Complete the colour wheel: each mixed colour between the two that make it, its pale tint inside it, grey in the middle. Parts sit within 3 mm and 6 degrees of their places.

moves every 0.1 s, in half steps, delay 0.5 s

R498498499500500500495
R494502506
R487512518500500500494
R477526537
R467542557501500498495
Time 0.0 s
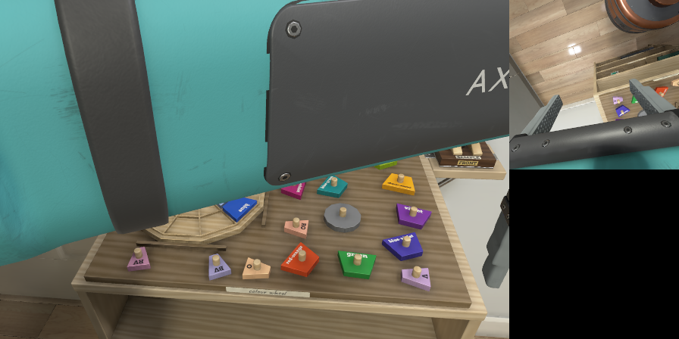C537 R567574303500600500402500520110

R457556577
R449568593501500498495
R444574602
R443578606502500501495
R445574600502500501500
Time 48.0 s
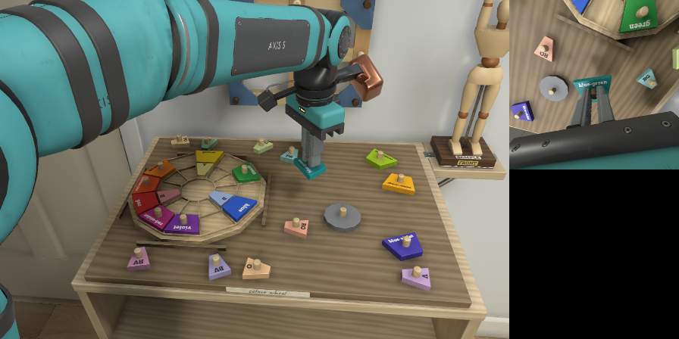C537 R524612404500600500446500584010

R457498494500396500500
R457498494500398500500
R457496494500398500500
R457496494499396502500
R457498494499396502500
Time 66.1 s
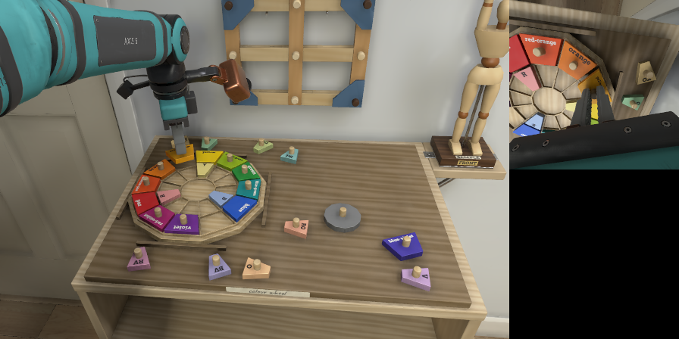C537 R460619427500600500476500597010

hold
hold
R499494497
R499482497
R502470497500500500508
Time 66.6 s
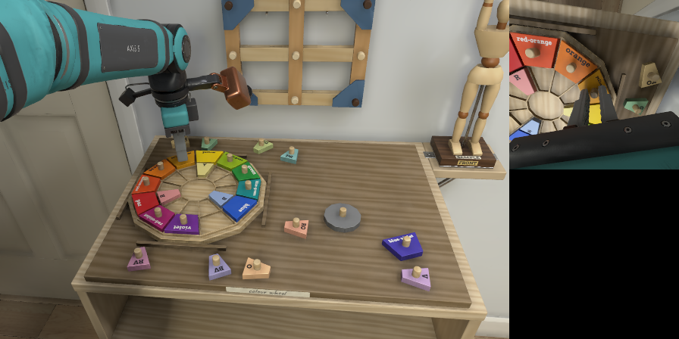C537 R460622427500600500477500597022

R510460492
R525458483500502500500
R548464469500506500500
R571472454500508500500
R596484440500510500500
R616490426500512500500
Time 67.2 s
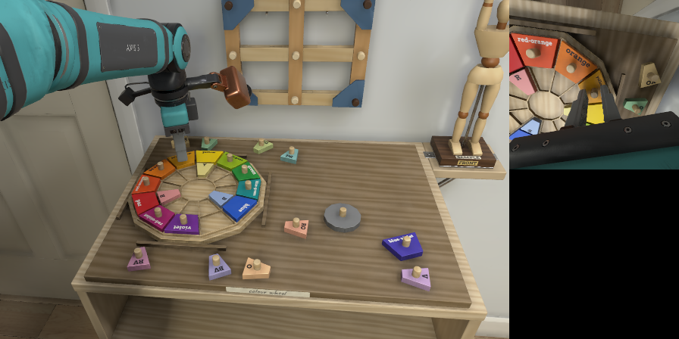C537 R460621427500600500477500597023

R630496420500512500500
R634496416500514500500
R634498416500514500500
R634498416501514498500
R634498416499512497500
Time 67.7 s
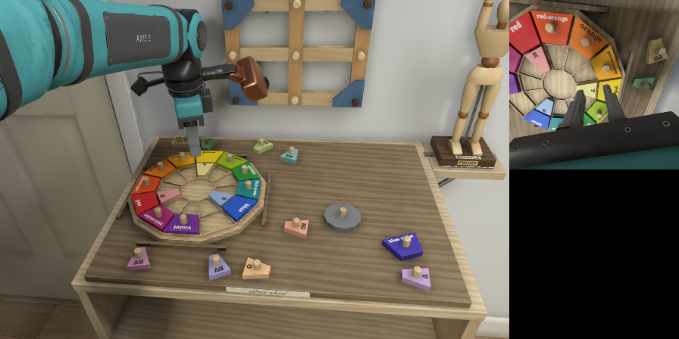C537 R471614420500600500480500598030

R634498414499512497500
R634498414499514497500
R634498416498514499500
R634496416498514499500
R634498416498512499500
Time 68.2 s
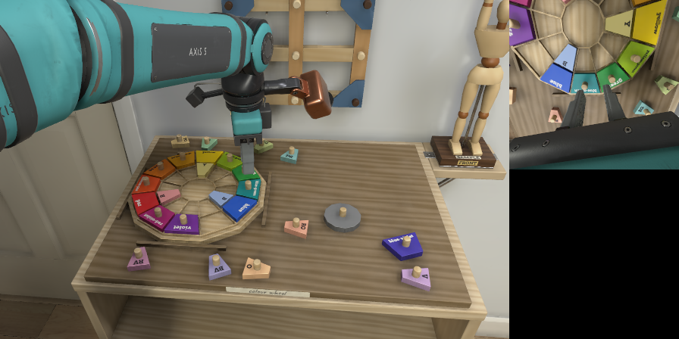C537 R498614403499600501490499600030

R634500416499512497500
R632504417499514497500
R620510424499512497500
R605518433499510497500
R581520449499508497500
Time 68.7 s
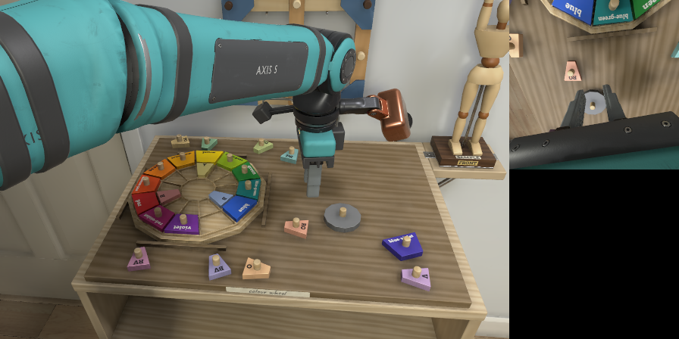C537 R526614386499600500500500600030

R557518465
R532510480
R514504490500502500500
hold
hold
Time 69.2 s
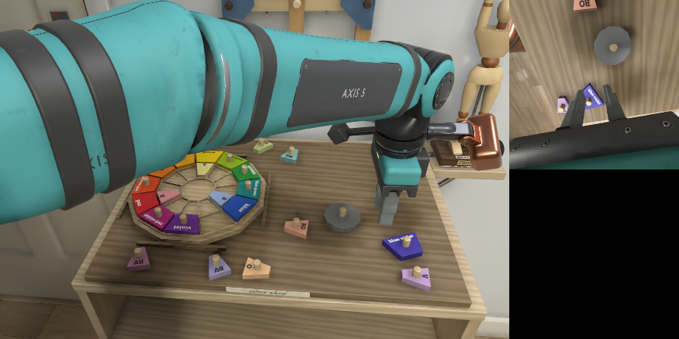C537 R553616369500600500509500600030

hold
hold
hold
R496498500
hold
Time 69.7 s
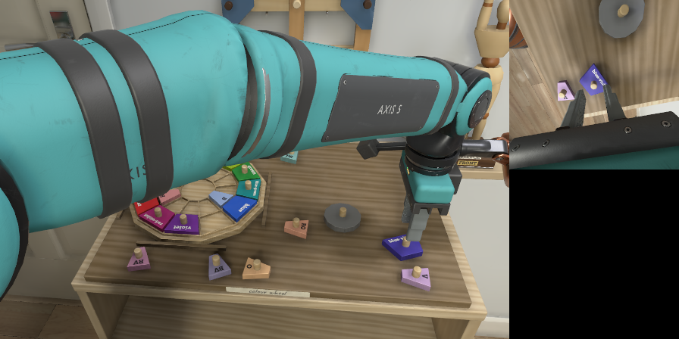C537 R561619365500600500512500599030

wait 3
R498510499
R498522499
R498530499
R498530499
R497524498
R497518498
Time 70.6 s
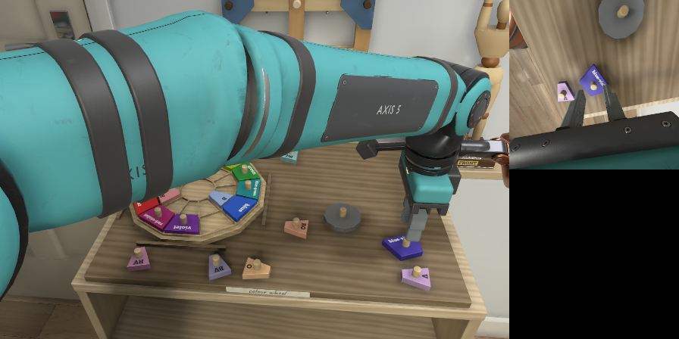C537 R560619365500600500512500599030

R498510499
R498504499500500500470
hold
hold
hold
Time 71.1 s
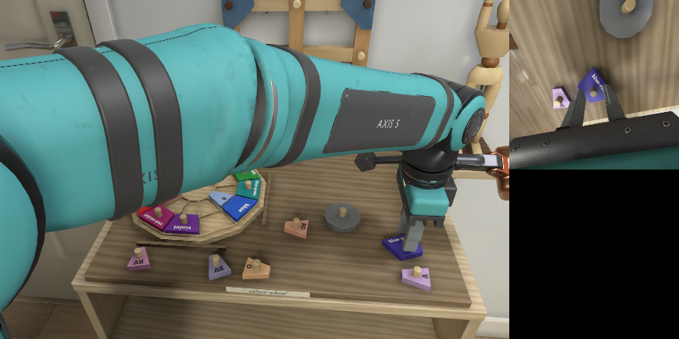C537 R560625365500600500512500599030

R498492499
R498474499
R497452498501498498500
R491434499501492498500
R481430500500480500500
R468442506500464500500
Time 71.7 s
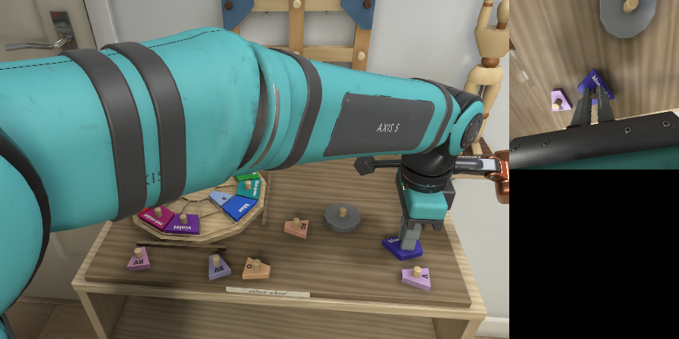C537 R560626365500600500512500599010

R453456508500446500500
R434474511500426500500
R422486512500412500500
R413494514500402500500
R412496516500400500500
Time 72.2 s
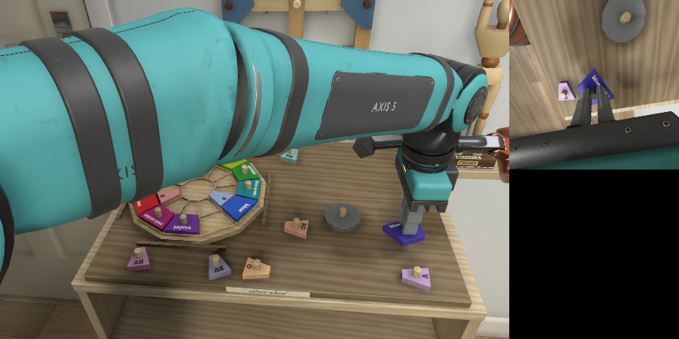C537 R559616365500600500505500600010

R411496515500398500500
R411496515500398500500
R411498515501398503500
R411498515501398503500
R411498515501398503500
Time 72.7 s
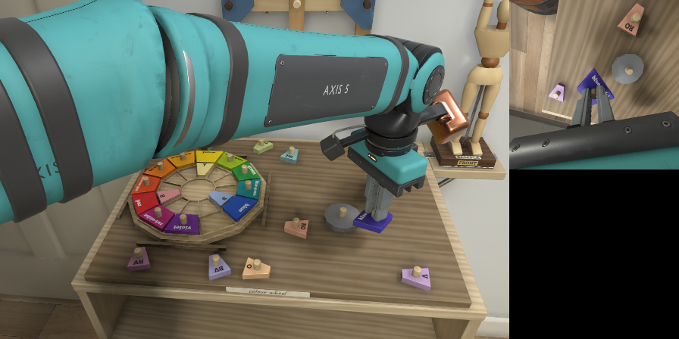C537 R545612368501600500449500586010

R411498515500398500500
R411498515500398500500
R411498515500398500500
R412498516499398502500
R411498515499396502500
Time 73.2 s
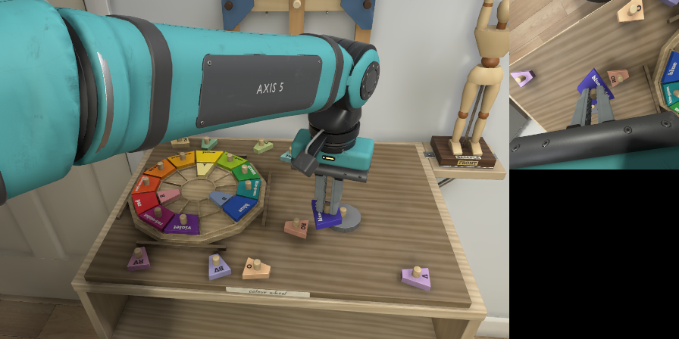C537 R526612372500600500404500528010

R412496516501396503500
R411498515501398503500
R412498516499398502500
R413502514500400500500
R421504514500406500500
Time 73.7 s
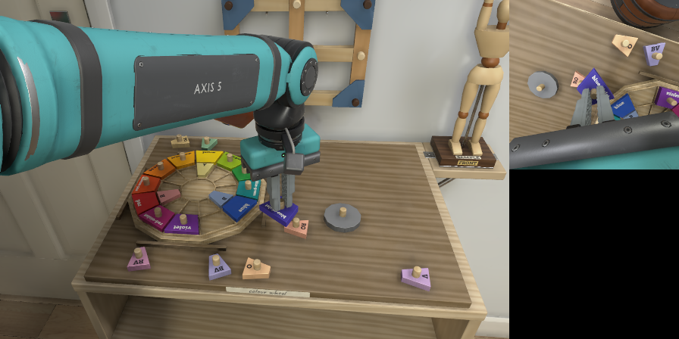C537 R508612375501600500411501455010

R429508512500418500500
R445510508499438502500
R461510506499456502500
hold
hold
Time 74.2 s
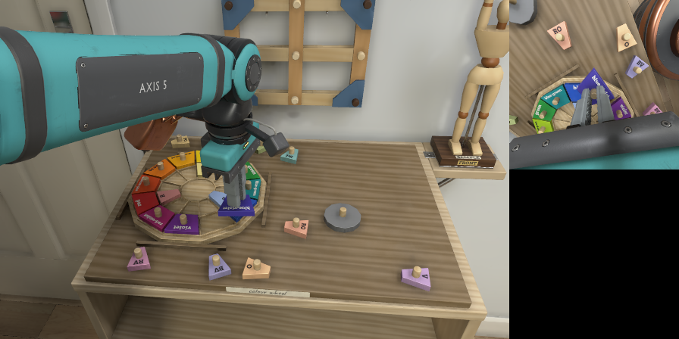C537 R490612379501600500466500406010

hold
hold
hold
hold
hold
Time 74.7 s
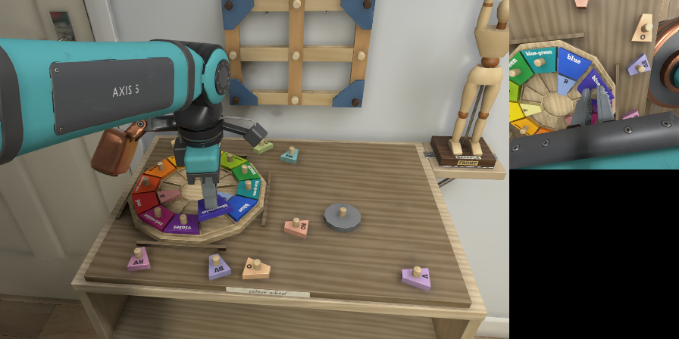C537 R480615380500600500503500400010

R501498498
R501498498500498500500
hold
R499498497
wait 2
R498512499
R500526500500502500500
R500534500
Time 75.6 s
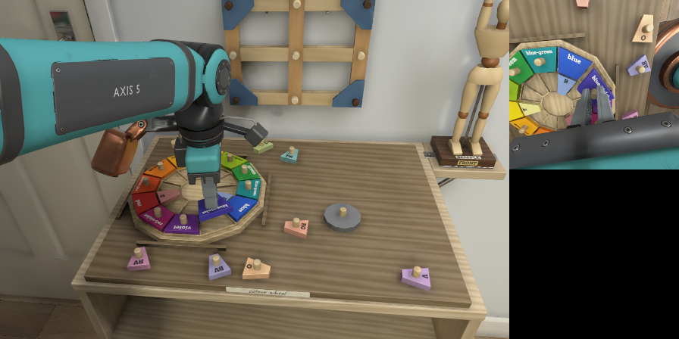C537 R480615380500600500504500400010

R501534498
R499526497
R499520497
hold
R498506499500500500512
hold
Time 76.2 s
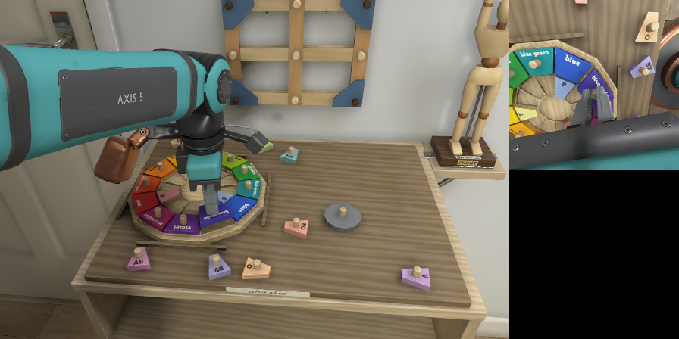C537 R480619380500600500503500400010

hold
hold
R499496497
R499484497
R500470496503500499508
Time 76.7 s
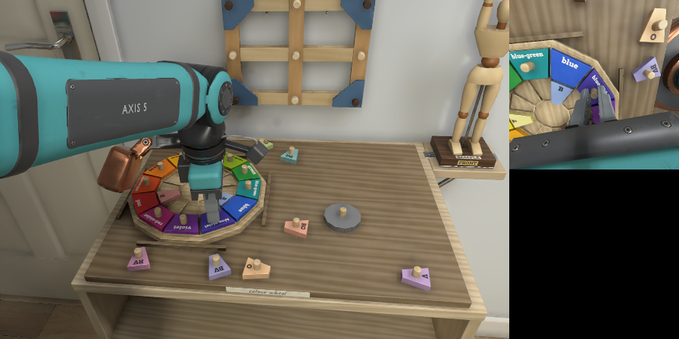C537 R480623380500600500503500400022

R501460487
R502458473500502500500
R503468450500504500500
R507478429500508500500
R509496409500508500500
R511512403500510500500
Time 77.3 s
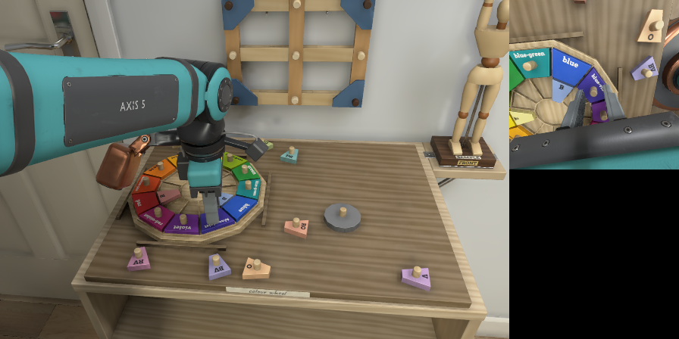C537 R480620380500600500503500400030

R507520417
R505520439500506500500
R502512466
hold
hold
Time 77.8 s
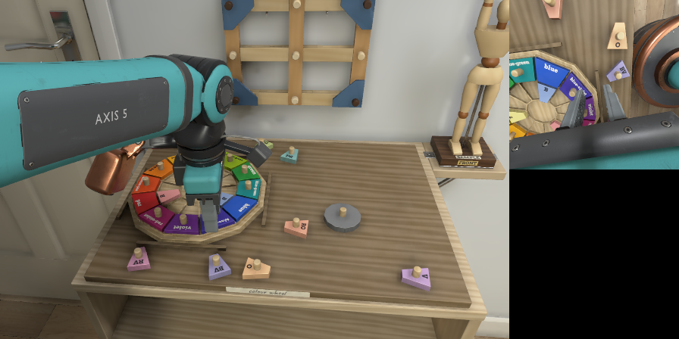C537 R482615368500600500499500400030

hold
R499510497
R499522497
R499532497
R498532499
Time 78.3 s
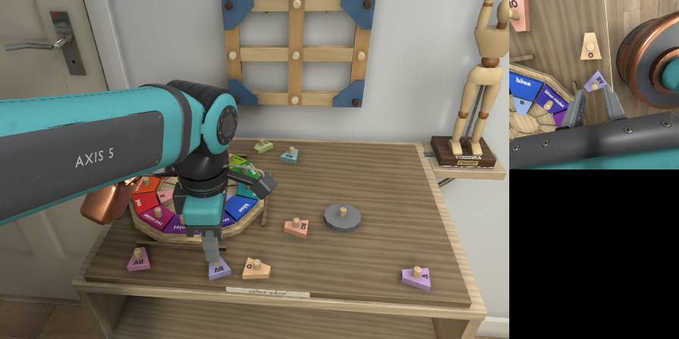C537 R483619358500600500496500400030

R498526499
R498518499
R499510497
R499504497500500500470
hold
R500500500
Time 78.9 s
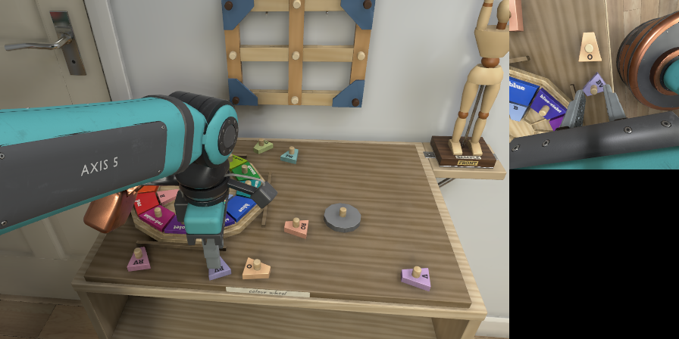C537 R483623358500600500496500400030

hold
R500496500
R498476499
R498452499
R496434510
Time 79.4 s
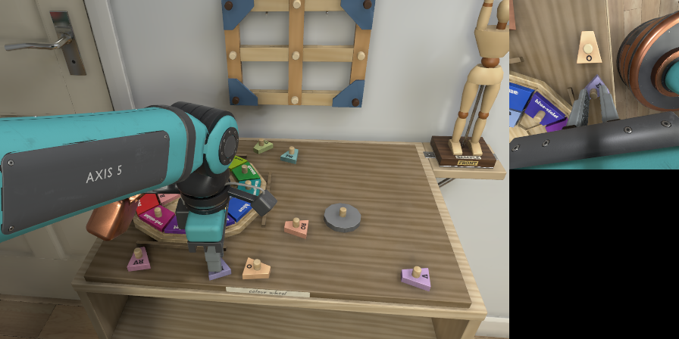C537 R483626357500600500496500400011

R493432522500498500500
R489442548
R486456569500496500500
R480474596500494500500
R476490615500492500500
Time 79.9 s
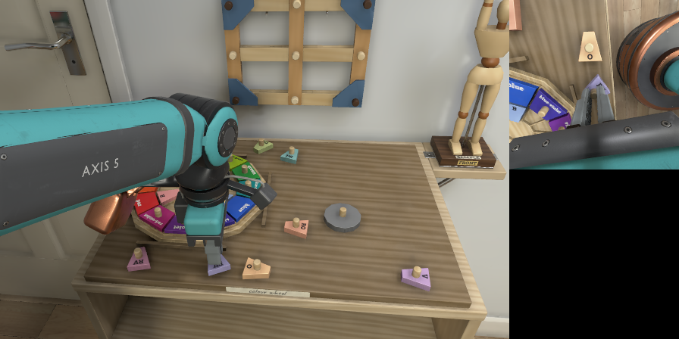C537 R483622358500600500496500400010

R475504616500492500500
R475510605500492500500
R481510580
R485508554503496499500
R494504529
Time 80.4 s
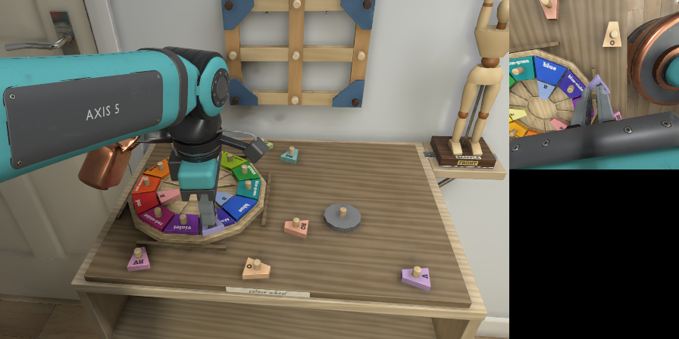C537 R480612371500600500498500400010

hold
hold
R498498499
hold
hold
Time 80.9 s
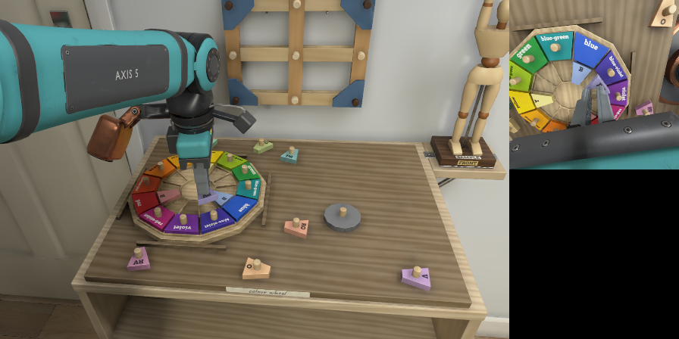C537 R476614390500600500503500400010

R500512500
R500526500
R500536500
R499534497
R499526497
R499518497
R500512500
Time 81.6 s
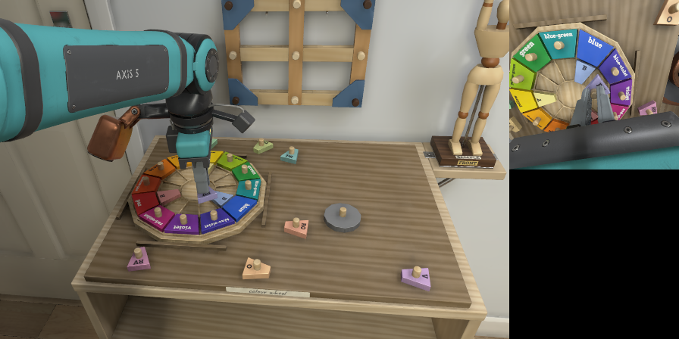C537 R476615391501600500503500400010

R500506500500500500511
hold
hold
hold
R499496497
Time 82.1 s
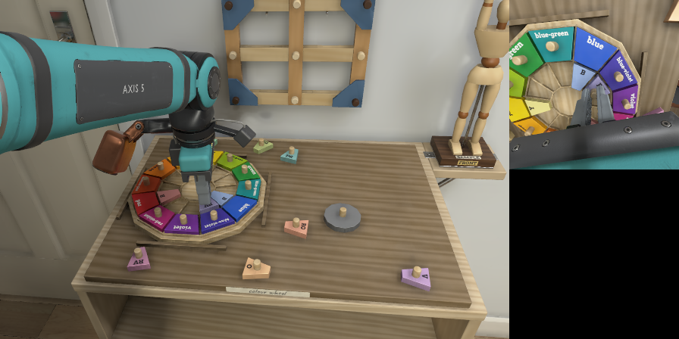C537 R476622391501600500503500400010

R499484497
R498472496500500500508
R490460489
R480458478
R463464458
R444472439
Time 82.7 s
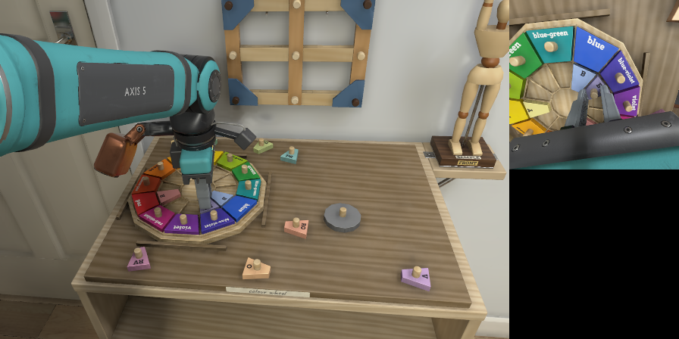C537 R476623391500600500503500400021

R423486415
R409498401
R408510398
R416518408
R437522428
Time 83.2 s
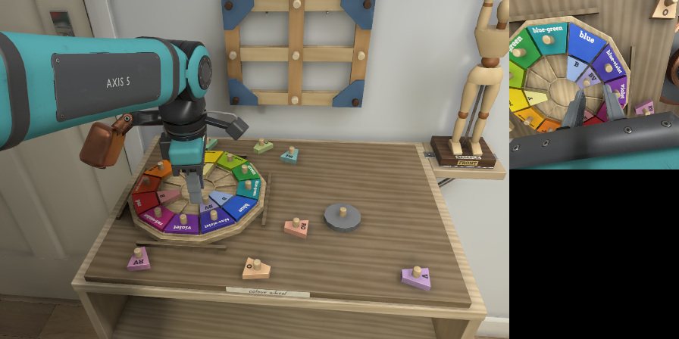C537 R472616387501600500503500400029

R456520449
R476512471
hold
R496500495
hold
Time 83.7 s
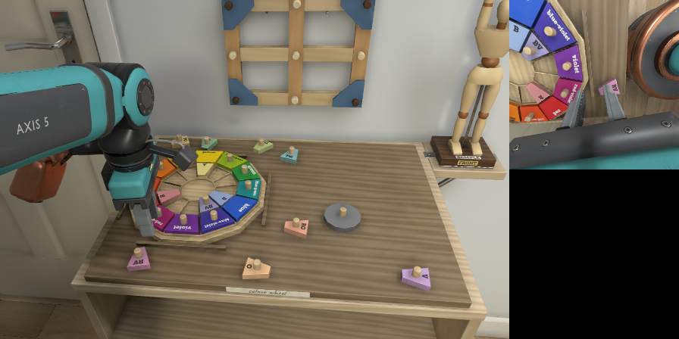C537 R454617368501600500503500400029

hold
R500510500
R501522498
R501532498
R499532497
R499526497
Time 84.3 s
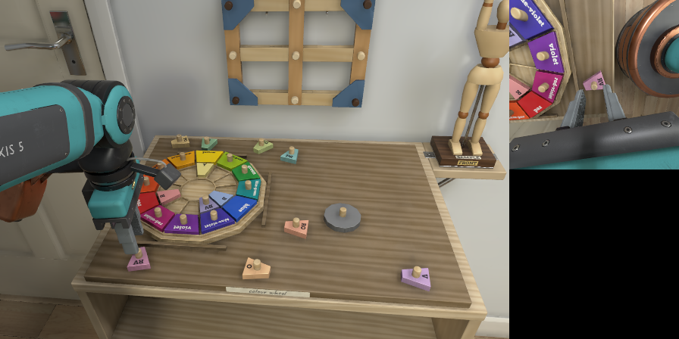C537 R450619363501600500503500400029

R498520499
hold
R498504499500500500470
hold
hold
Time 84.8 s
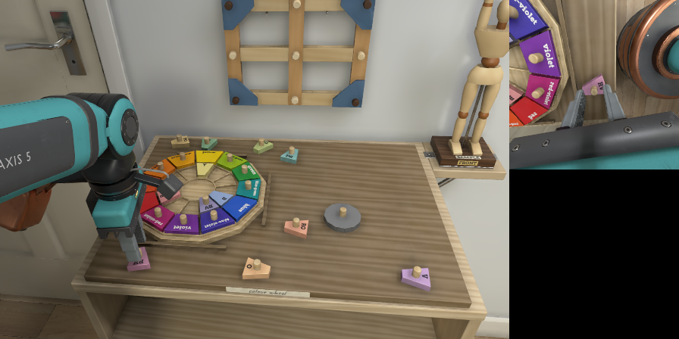C537 R450624363500600500503500400029

hold
R501496498
R501476498
R500452500
R505434508500508500500
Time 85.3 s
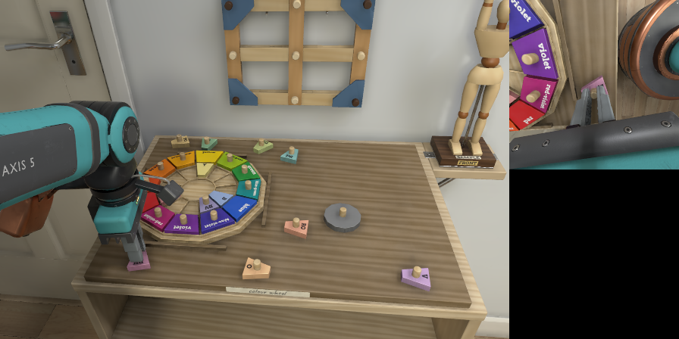C537 R450626363501600500503500400011

R509432520500516500500
R517442541500532500500
R525458562500548500500
R533476587500566500500
R540490603502578501500
R542502604503578499500
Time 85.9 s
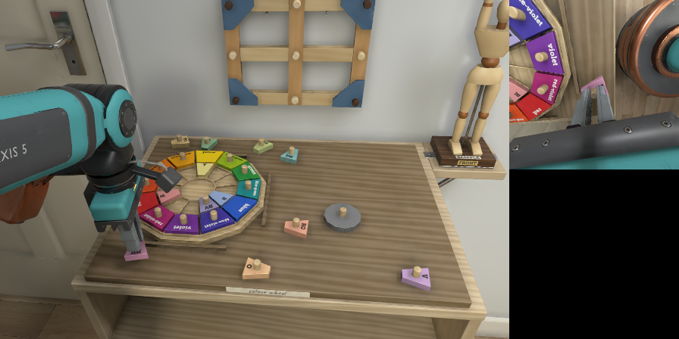C537 R450619363500600500501500400010

R538508594503570499500
R529510570501554498500
R520508550501538498500
R512506526501522498500
hold
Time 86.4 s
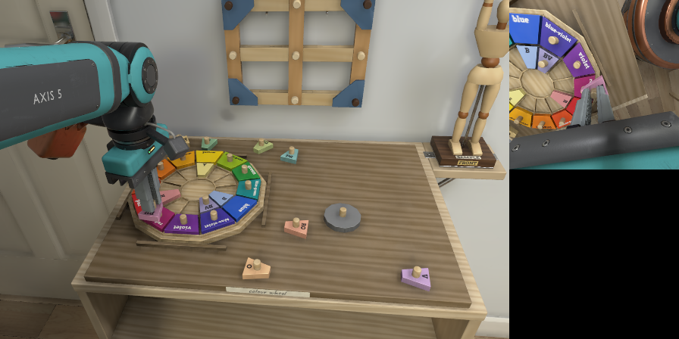C537 R457612379500600499460499408010

hold
hold
R498512499
R498526499
R498536499
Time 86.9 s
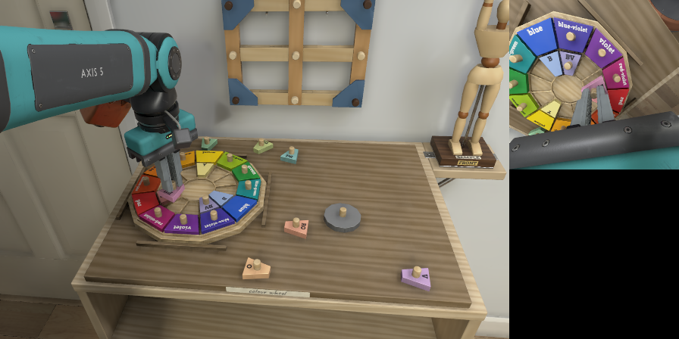C537 R462614392500600500432500426010

R501534498
R501526498
R499520497
R498512499
R498506499502500501511
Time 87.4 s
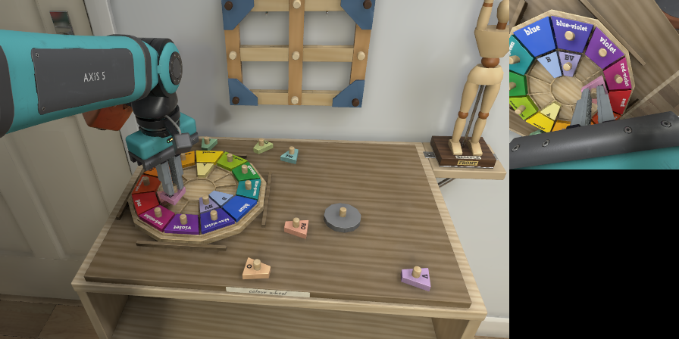C537 R462617392501600500432500427010

hold
hold
hold
R501496498
R501484498
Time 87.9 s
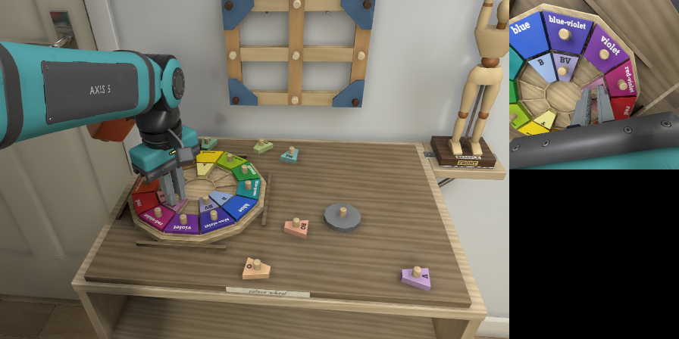C537 R462623392501600500432500427011

R502470497500500500508
R507460488
R519458477
R538464458
R559474440
R582484417
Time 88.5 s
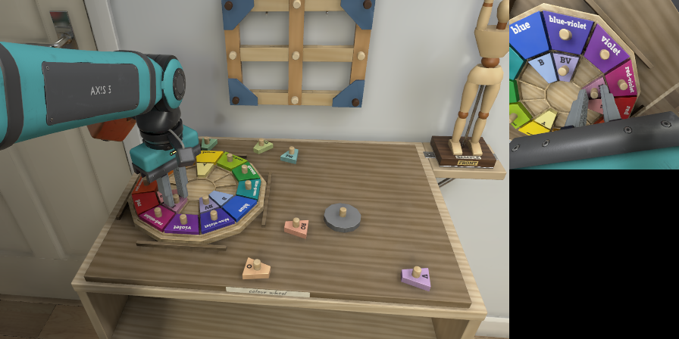C537 R462622392500600500432500427021

R598492399
R609498389
R611504385
R603512395
R591518406
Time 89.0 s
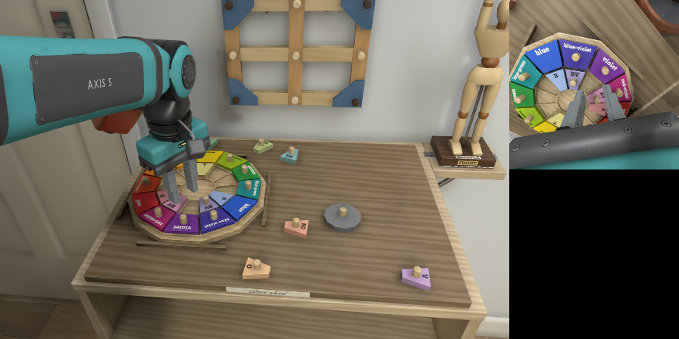C537 R469615385500600501432500427029

R569520427
R549518448
R527512472
hold
R502500497498498499500
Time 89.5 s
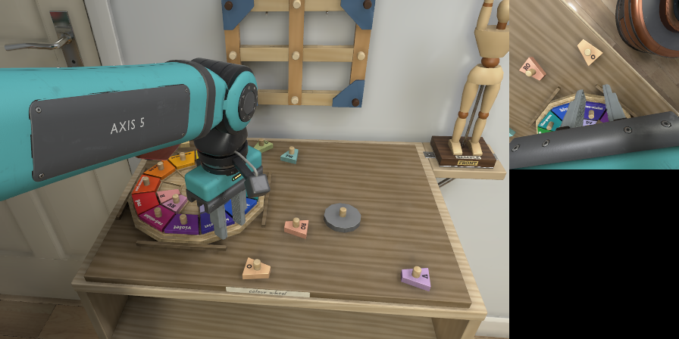C537 R491616363499600501432500427029

hold
hold
hold
R499510497
R499522497
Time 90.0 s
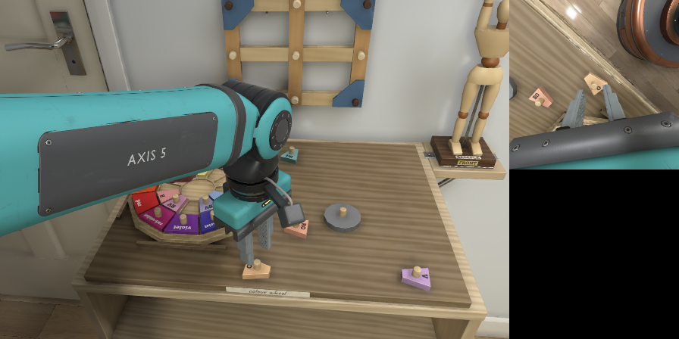C537 R499619355500600501432500427029

R499532497
R500532500
R500526500
R498520499
R499512497
R499504497501500498470
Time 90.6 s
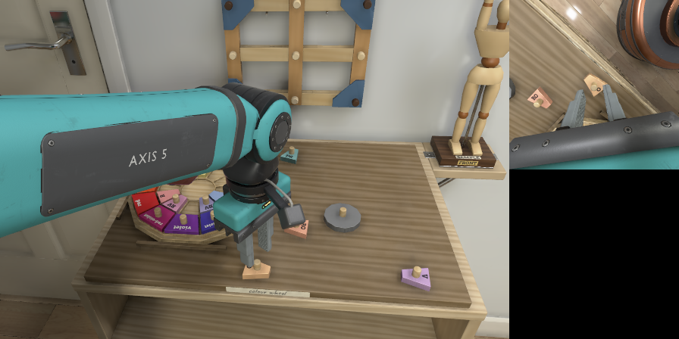C537 R499620355500600500433500426029

hold
R498498499
hold
R498494499
R498474499
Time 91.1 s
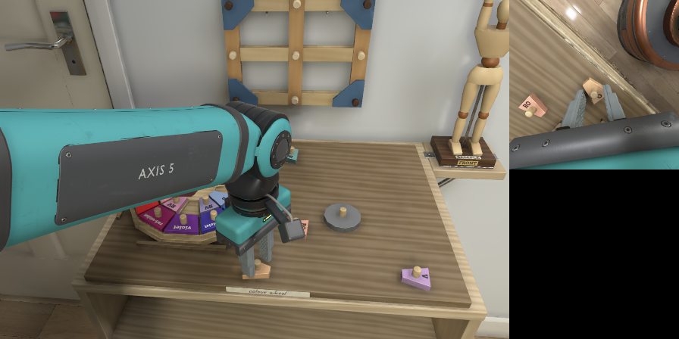C537 R499626355500600500433500426029

R497452501
R492434509500502500500
R481432523499506502500
R466442547500510500500
R448458572500516500500
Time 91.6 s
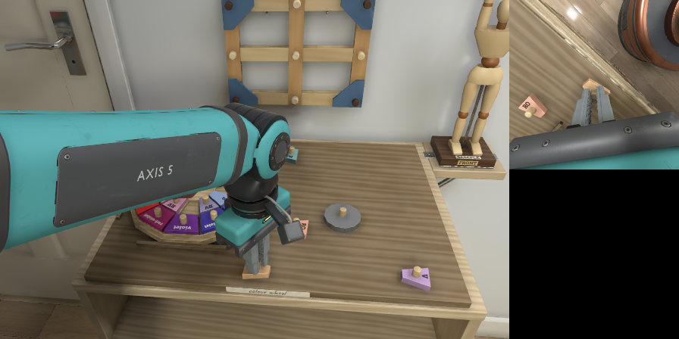C537 R499626355501600500433500426010

R430474598500520500500
R414488619502524501500
R404494631502526501500
R401498636502526501500
R401500636502528501500
